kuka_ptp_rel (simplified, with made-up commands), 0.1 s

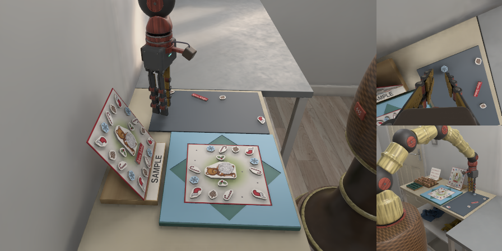R joints -5 50 23 57 0 50 22, 774 63 50, 0 1 -100, -29 -96 0, 32. Torso joints 250. Camera 655 709 495, 6 -78 -63, -100 -8 0

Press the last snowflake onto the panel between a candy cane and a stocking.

PTP_REL {A1 0.27, A2 0.18, A3 -0.03, A4 -0.19, A5 -0.23, A6 -0.01, A7 -0.24}
